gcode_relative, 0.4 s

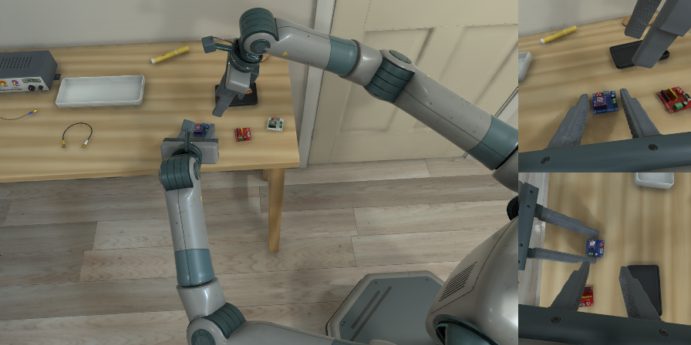R 801 31 99, 35 20 -91, 62 -79 7, 50. L 827 89 21, 55 -65 -53, -76 -65 0, 52. Camera 275 446 865, 35 -37 -86, -74 -67 -2

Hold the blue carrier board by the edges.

T1 G91 G1 X0.0 Y-0.1 Z0.0
T2 G91 G1 X-0.3 Y-0.4 Z-1.7
